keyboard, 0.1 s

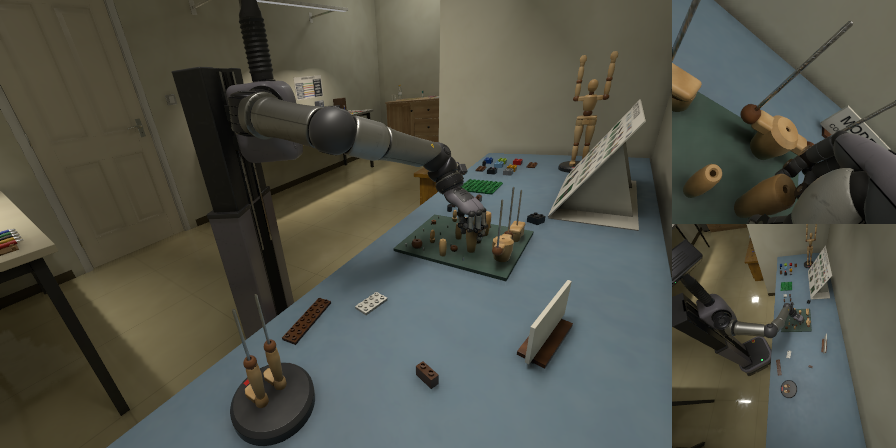R 283 364 680, 5 100 2, 45 0 -89, 20, tips 13 17 105, 13 62 106, 5 37 62, -9 34 55. Base. Camera 1143, -5 40 91, 99 12 0

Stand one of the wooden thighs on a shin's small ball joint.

> x8
